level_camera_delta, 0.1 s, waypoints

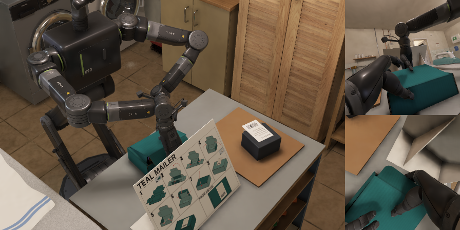R -31 1337 1318, -26 91 32, 58 42 -70, 96, tips 15 -11 123, 21 109 123, 4 106 125, -12 107 121, -28 104 102. L -59 1325 1430, -6 46 -88, -38 81 45, 92, tips 17 8 124, 24 -99 125, 6 -99 125, -10 -40 66, -21 -39 60. Base. Camera 2279, -1 66 75, 100 1 0

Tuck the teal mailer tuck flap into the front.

R483487520489499491500t500499500i501494502m500500500r500500500l501500500 L500500499500500500497t497497500m500500500r500500500l500500500 B500500500
